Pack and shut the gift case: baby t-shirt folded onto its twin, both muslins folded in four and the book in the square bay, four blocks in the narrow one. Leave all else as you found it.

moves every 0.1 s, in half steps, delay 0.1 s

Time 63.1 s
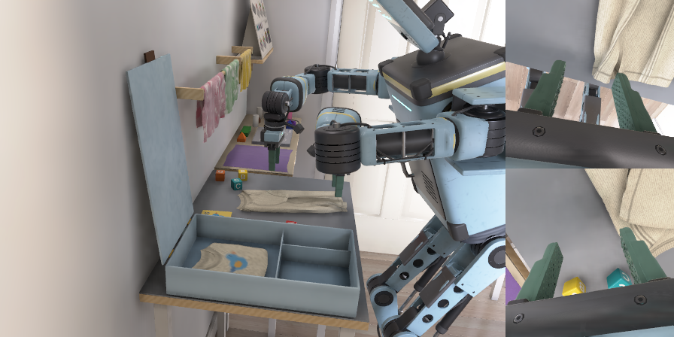C522 R524639597504600497472498404061e564577662 L568640553506599509496491600049e551579472

R495502505495524491500 L450500487499470490500
R495502505495524493500 L450500487499470490500
R493502505497524492500 L450500487499472492500
R492502503497524492500 L450500487499472492500
R494502503495522493500 L450500487501470490500
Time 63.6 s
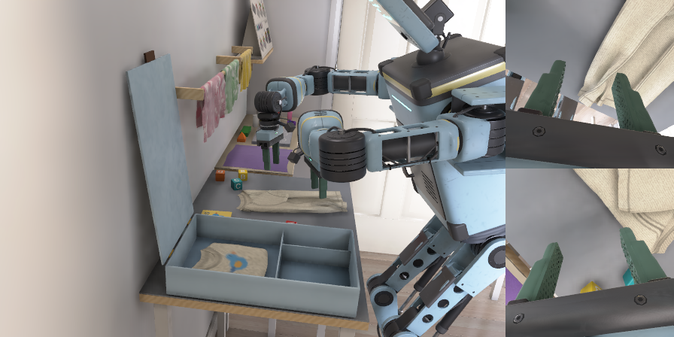C522 R522639598511599492452498412061e565578662 L555639550512599511471493595049e552580468

R495502505495522493500 L450498487501470490500
R493500505497524490500 L450498487499472492500
R493500505497524490500 L450500487499472492500
R492502503495524493500 L452500489501470490500
R492502501495524493497 L452502493501470492500
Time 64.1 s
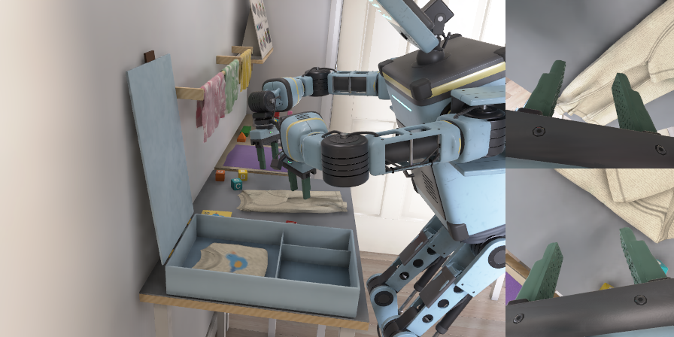C522 R520640600516597483432499427061e565580663 L540639546518597515442498581049e553581464

R492504499495522495500 L455504497501472494500
R489506496495522495496 L458506502503472493496e499500504
R487506492495522497500 L461508508503470495500
R486508488495522497496 L463510510504470499497
R486508488493522497500 L465512511506470499500
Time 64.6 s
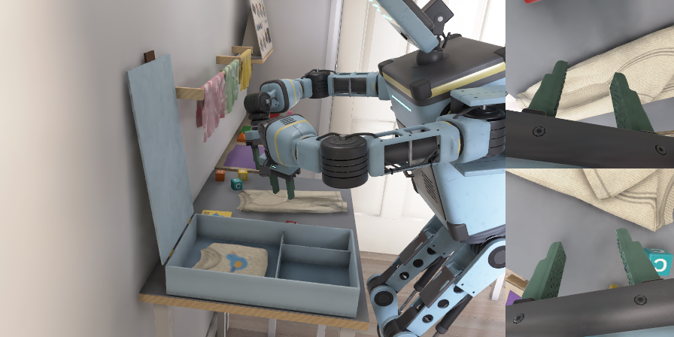C522 R517641598516596475418499443050e565582662 L528641547518596523422499562043e553582466

R486508488493522497496 L463512512506470497500
R484508488493522497500e497500496 L464512513506470497500
R484508488494522499496 L466512513506470499495
R484508488494522499500 L465512511506470499500
R486508488493522497496 L463512512508470497500
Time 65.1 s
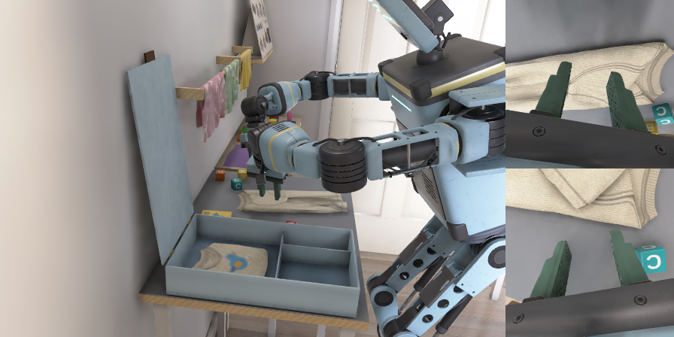C522 R513644595512593466407499462042e565584662 L518644551512594533407499537038e553586468

R486508486493520497500 L463512512508470497500
R484508488495520497496 L463512512506470499495
R482512487495522497500 L464514515506470499500
R481516483494522499500 L466516519506470497500
R480524477496522499500 L469524523504474497500
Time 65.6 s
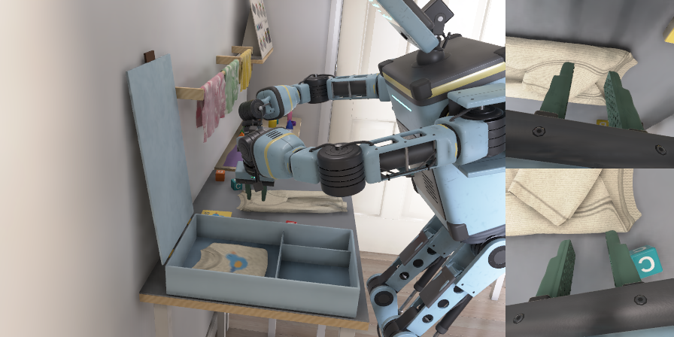C522 R508647591507591459402500482034e564587660 L508648555504591541400500509033e553589472

R478530473498520500500 L471528524502478500500
R482530474500516500500 L479526523500484502500
R487524482500510500500 L489518518500490502500
R492512489 L496510511500494500500
hold
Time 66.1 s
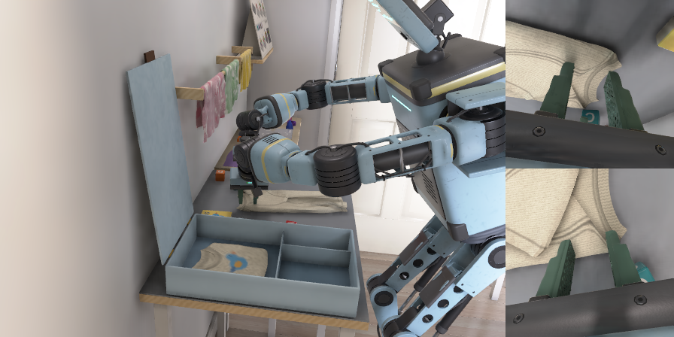C522 R504653585503591458400500494034e562590655 L503653560498591542400500495033e553592478

hold
hold
R502502500 L502502498
R504504499 L506504497
R508508499 L511508494
R508512499 L513512494500500502500
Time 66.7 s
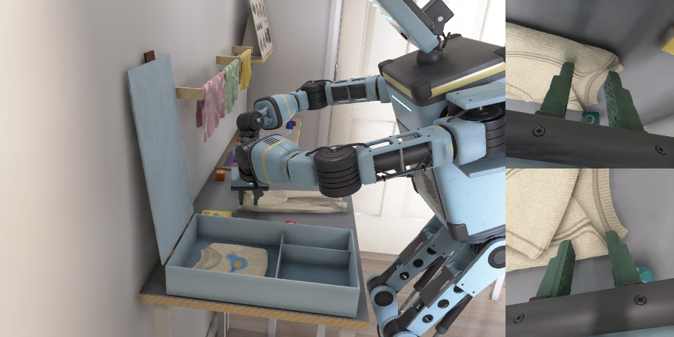C522 R505654585502591458400500494034e563591655 L505654559498591542400500495033e553593477

R506518499 L512516496
R504520499 L508516497500500500497
R502516500 L504514499500500500496
R500508500500500500497 L502510500500500500490
R500504500 L500504500500500500503
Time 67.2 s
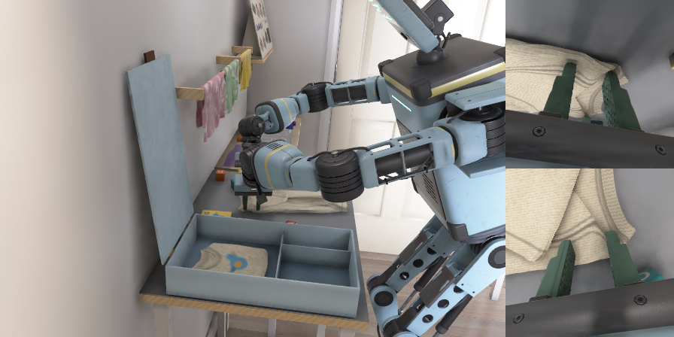C522 R506658585502591458400500494031e563593655 L507658559497591542400500495022e554594475

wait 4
R500500500
hold
hold
R500502500
R500504498 L500506500
R500506498
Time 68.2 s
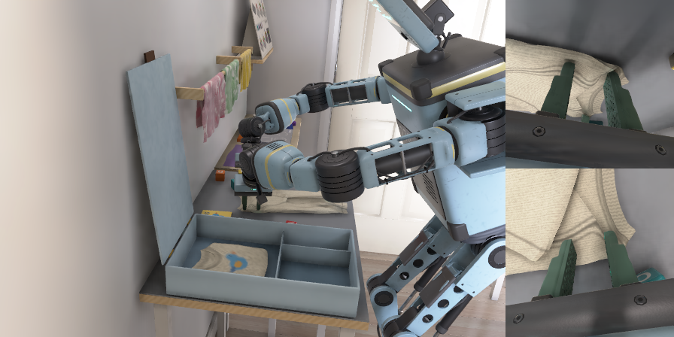C522 R506659585502591458400500494031e563593655 L506658559497591542400500495032e554594475

R500506498
R500506498 L500506502
hold
R502506498
hold
R502506498500500500495 L502506502500500500494
R504508499 L504506501
R506508499500500500490 L504506499500500500494
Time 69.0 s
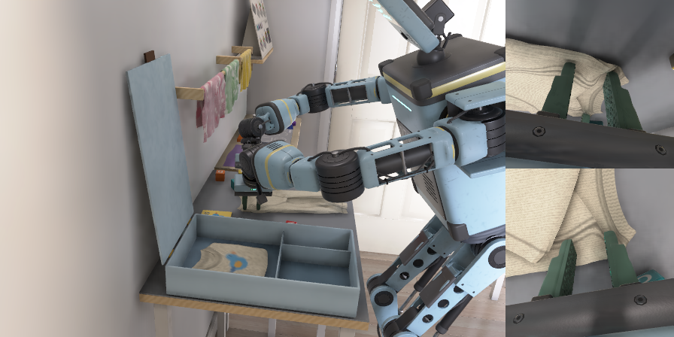C522 R506659584502591458400500494026e563593655 L507658559498590542400500495025e554594475

R506506501500500500495 L506508501
R506508501500500500496 L504506501498500500495
R508508501 L506506501
R508508501500502498493 L506508501500500500495
R508508501 L508506499
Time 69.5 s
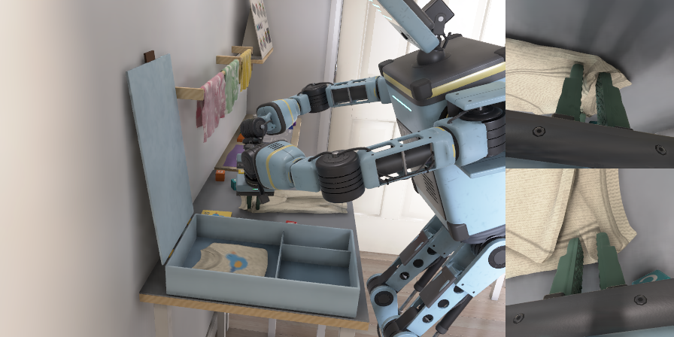C522 R507659584502590457400499494016e564593656 L508658559497591542400500494015e554594475

R508508501502500498495 L506508499500500500495
R508508501502498500495 L506508501498500500495
R506508501
hold
hold
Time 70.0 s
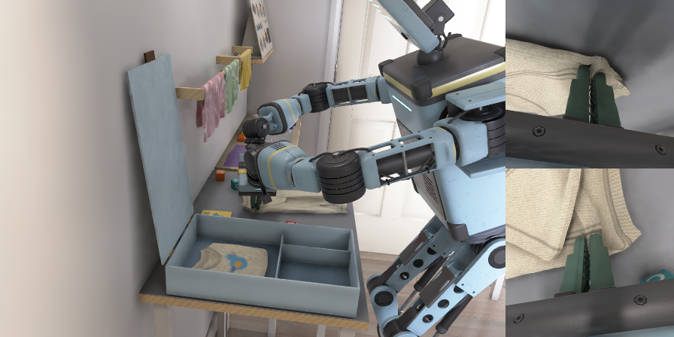C522 R509659584502591458400499494004e564593657 L509658559497591542400499494004e554594474

hold
L502506500
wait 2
R504500501 L502498500
R505490503501502496500 L504488497500502498500
R505482503 L506480497
R507476503500500500500 L508476499
R512476502 L512476500
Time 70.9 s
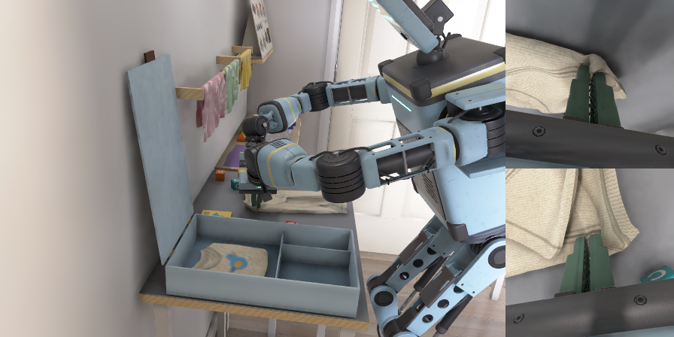C522 R510656585503591458400501495004e565591658 L511655559498591542400500495003e554592472

R515478504500500502500 L514476500500500502500
R517478504 L516478500
R519480503500500502500 L518480499
R523482503 L522480501500500502500
R525482502498500502500 L524480500
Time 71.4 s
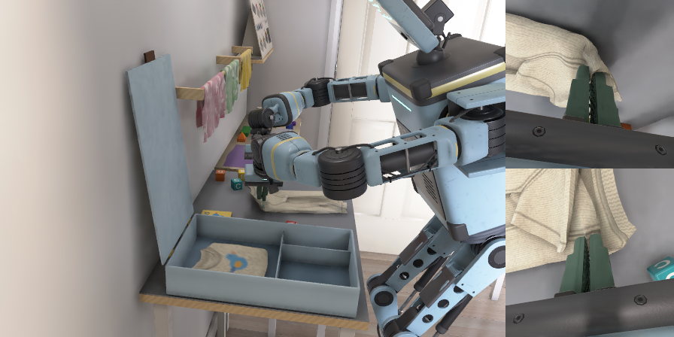C522 R514650586501591458400499495004e567588663 L515648559497591542400499495003e554589468

R527480504 L526482500500500502500
R529482504500500502500 L529484502501500504500
R531484504501500504500 L533484501
R535486503 L532486499498500502500
R537488503498500502500 L535486501499500504500
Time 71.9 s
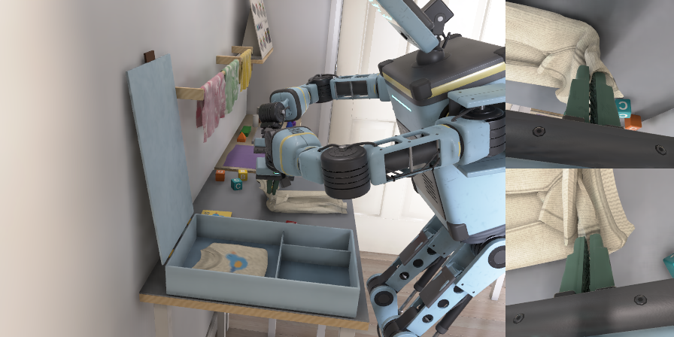C522 R521645586499591458400496495004e571587668 L522644559494590542400496495003e554587464

R537488503499500504500 L537488503
R537490503501500504500 L539490502501500504500
R539490502501500504500 L538490500
R539492504 L538492500499500504500
R541494504498500502500e519490519 L539494502499500504500e499490496
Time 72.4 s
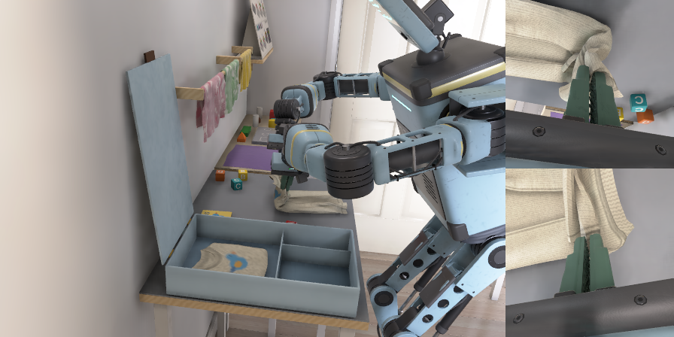C522 R533642587495590457400492495004e577585675 L534640559490590542400492495003e555585461

R541496502499500504500 L539496504501500504500
R539498502501500504500 L539496502501500504500
R527500502 L528500500
R510500501
R502500500500498500500
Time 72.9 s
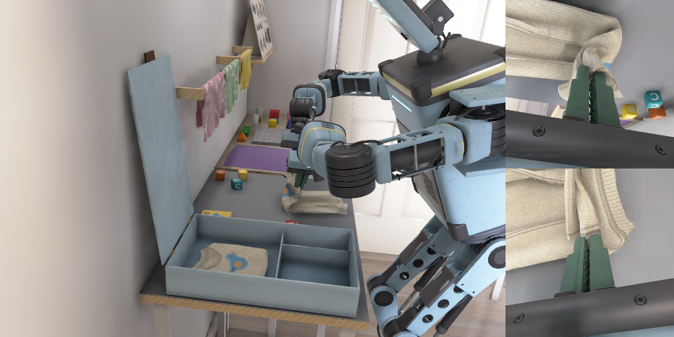C522 R542641588492590457401489495004e581584679 L543640560487590542401488495003e555585460

L500500500
R500500500500500500500
R510498501500500502500 L512498502498500502500
R526498500499500506500 L525498504499500504500
R536500501499500506500 L535500505499500506500
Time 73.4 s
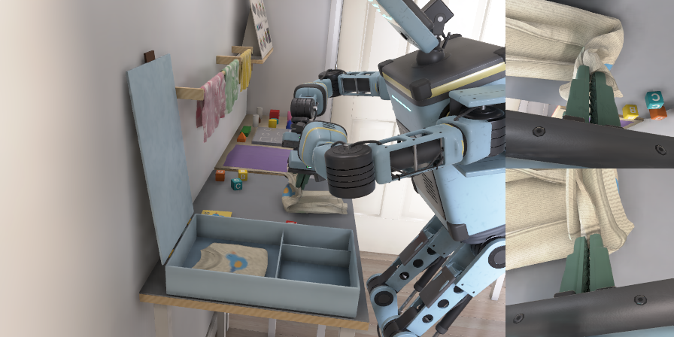C522 R543641587491590457401488494004e583584680 L545639560487590541401487495003e555585461

R539502502501500504500 L539504502
R536504501501500504500 L537506503501500504500
R535508501499500504500 L535508503
R535510501 L533510503498500502500
R533510501500500502500 L531510504499500504500e498506510
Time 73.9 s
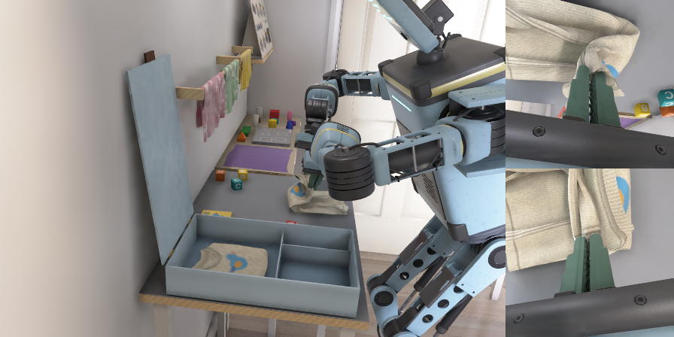C522 R552642588487589457402483495004e587585683 L554641561483589541401484495003e555587461

R528512500501500504500 L531512504e499506510
R526514500 L527512504500500502500
R524514500498500502500 L525514502500500502500
R524516500 L523516503500500502500
R520516499500500502500 L521516503500500502500
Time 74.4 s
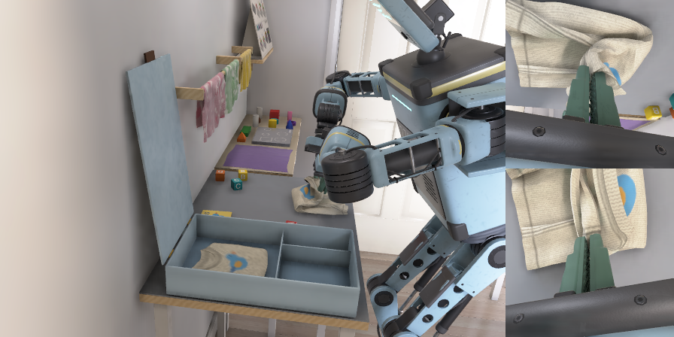C522 R560645588485589457402481495003e591587685 L561644561481589541402481495003e555590464

R518518497 L519520503500500502500
R514520498500500502500 L514520502
R512520498 L510520502500500502500
R508520499 L506522501
R506520499e498504498 L504522501
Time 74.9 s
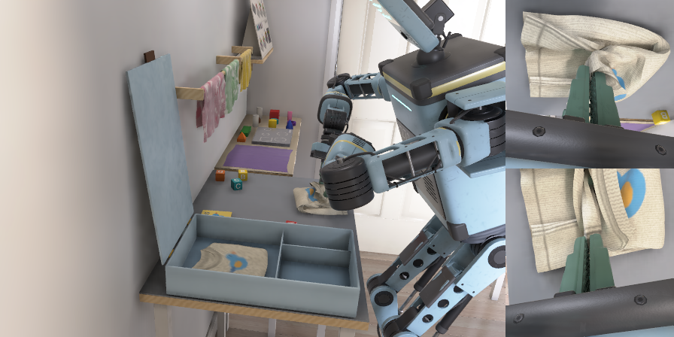C522 R565651588483589457402479495003e593590685 L566650562479589541402479495003e557596466

R502514500 L502514502
hold
R500502500
hold
hold
hold
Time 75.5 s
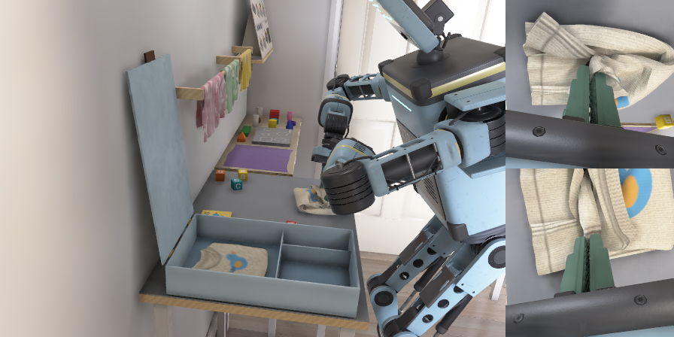C522 R566654587484589457402479495003e592591685 L566652563479589541402479495003e557597466

hold
R500498500500500500508 L500500500500500500507
R500498500500500500519 L500500500500500500518
R498498500 L500498500
hold
hold
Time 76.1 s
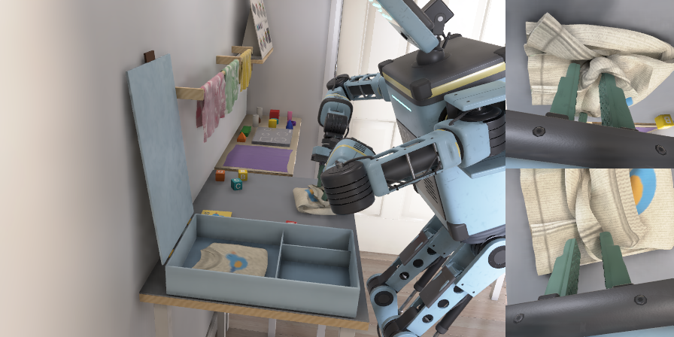C522 R565653587483589457402479495022e592590685 L566652563479589541402479495021e557597466

hold
R501492506 L499492494
R499484510500500500507 L497482490500500500508
R499472518 L493472483e496472484
R494464527500500500506 L491464477500500500505
R485462533499500496500 L484462474499500496500
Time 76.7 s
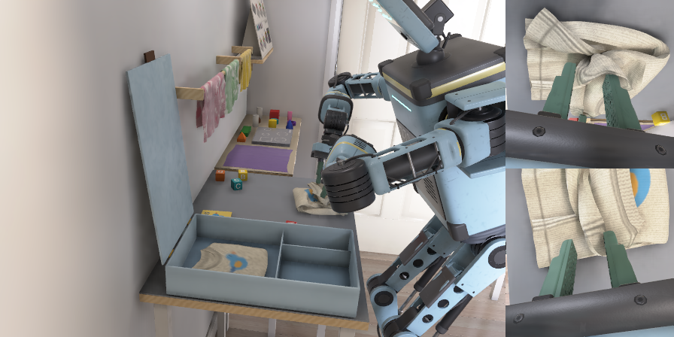C522 R565649591483589457402479495034e596586688 L566647560479589541402479495033e556592462

R479466535501500490503 L478464473499500490504
R473470536502500488500 L472468474500500486500
R469472539502500488504 L470472476500500486503
R469470537500500486500 L470472476500500488500
R469470537500500486503 L468470476502500488504
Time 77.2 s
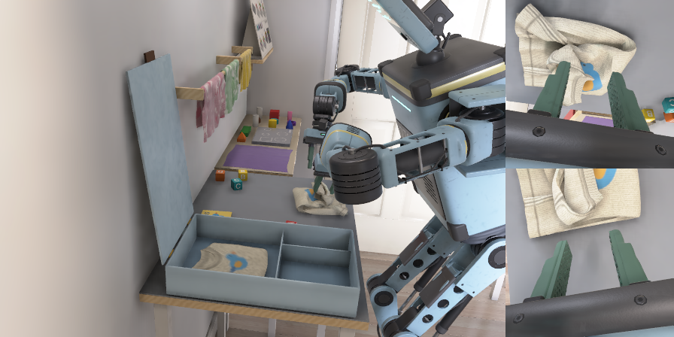C522 R558639601492590457401489495041e600579691 L559638553488590541401489495040e558583453

R469472537502500488500 L470470476502500488500
R473476534502500490500 L473474480500500488500
R479482525501500492500 L480482485501500492500
R488488516501500494500 L486488490499500494500
R495494507 L493494495
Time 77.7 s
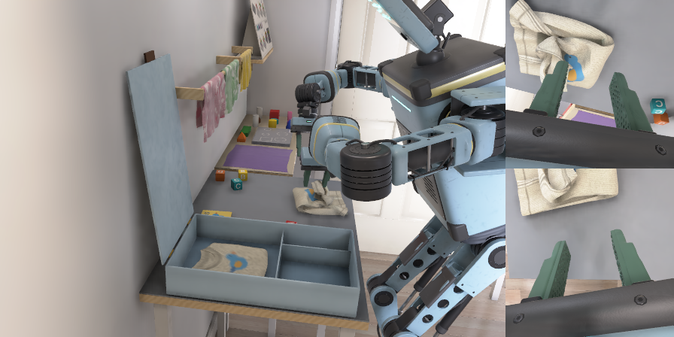C522 R552633609501591457400499495044e600577691 L552631547497591542400499495044e560579447

hold
hold
L510508499498500500497e499492504
L521516495494500499500e497496507
L539528490486500500489e494504513
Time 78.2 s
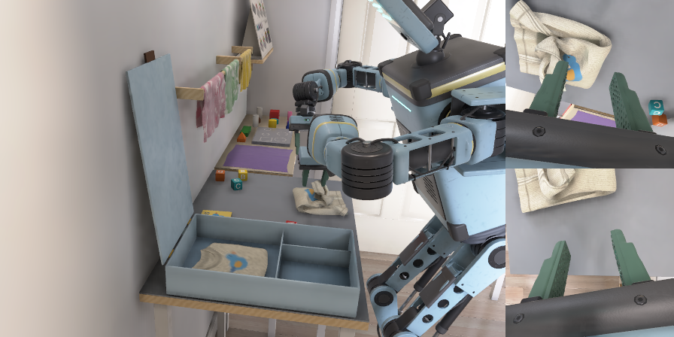C522 R551632610502591458400500495044e600577691 L552631547498591541400500495041e560578448

L555540488482500499476e491510520
L562544485480498499500e488510528
L564548484476500500491
L559550489476500500500
L554554498475500498493
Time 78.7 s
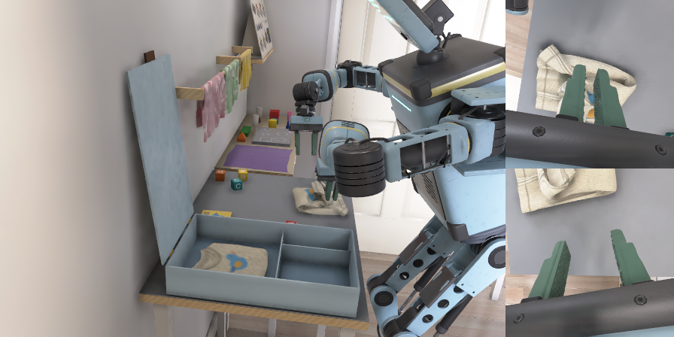C522 R551632610502591458400500495044e600577691 L567642543498597524400500494006e557581454

L546556507475500498500
L534554513476500500500
L522542513482500499500
L513526508488500498500
L507512503
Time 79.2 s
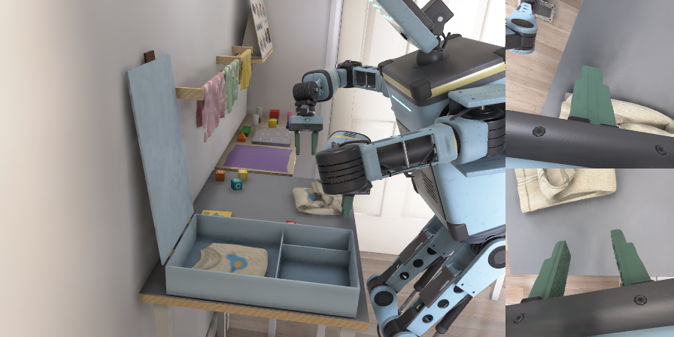C522 R551632610502591458400500495044e600577691 L578657545500600502400500494000e553590473

L502504500
hold
hold
L501500504
L499500510
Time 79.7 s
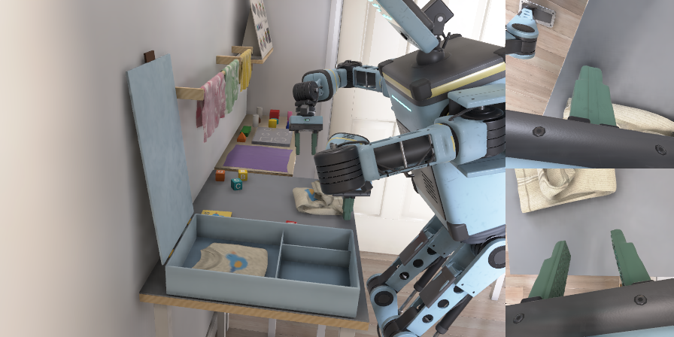C522 R551632610502591458400500495044e600577691 L578658545500600501400500494000e553590474

L498500516
L499498522498500500500e494494529
L500494526
L500490528
L500492526
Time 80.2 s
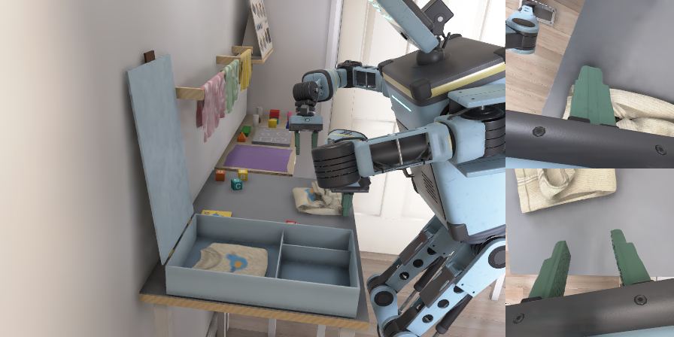C522 R551632610502591458400500495044e600577691 L578657552500600499400500494000e552589481

L500494528
L500496528
L500498528
L500498528
L500498528
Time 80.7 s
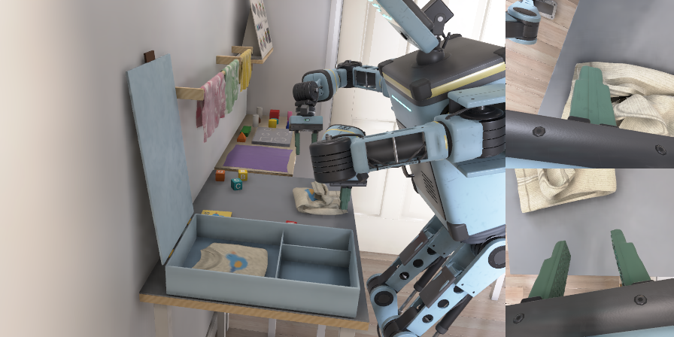C522 R551632610502591458400500495044e600577691 L578656559500600499400500494000e551590488

L500500528
L500500530
L498502531
L498502529
L498502529
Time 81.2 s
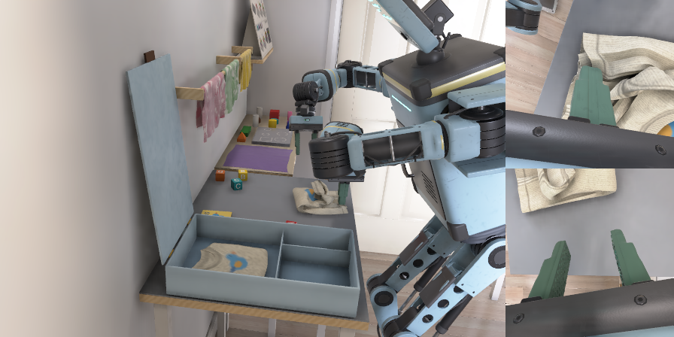C522 R551632610502591458400500495044e600577691 L578656567500600499400500494000e552591496

L498502529
L498502527
L500500526
L500492524
L499486520
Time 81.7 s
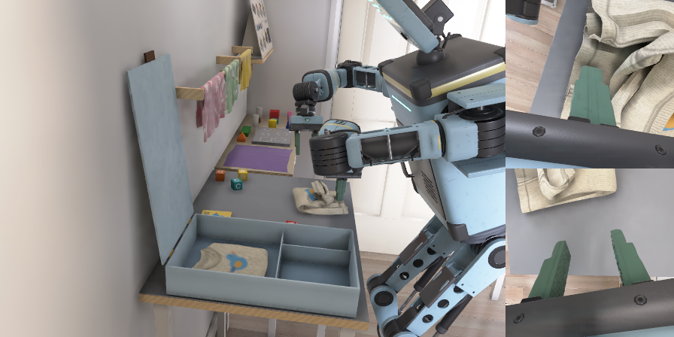C522 R551632610502591458400500495044e600577691 L578656575500600499400500494000e553591503

L498488512
L499492506
L498496502
hold
L500500500
hold
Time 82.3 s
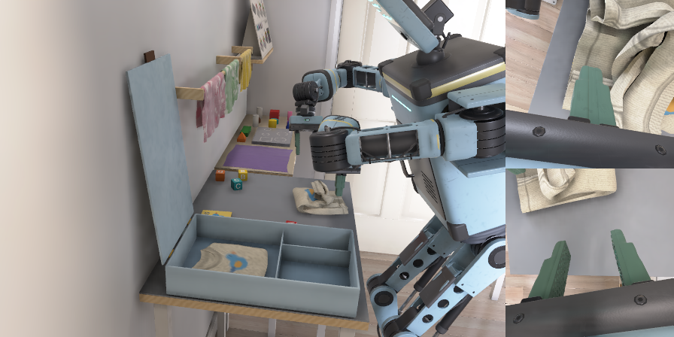C522 R551632610502591458400500495044e600577691 L577654577500600500400500494000e553590505

R498500498500498500503
R495500497500496500500 L500496500502500500500
R495502493502492502500 L500492498504500499500
R490502485506484501500 L501488496506500501500
R485502478509476503503e452498477 L501484494508500501500
R482502474509472503500e447496471 L501480494510500501500
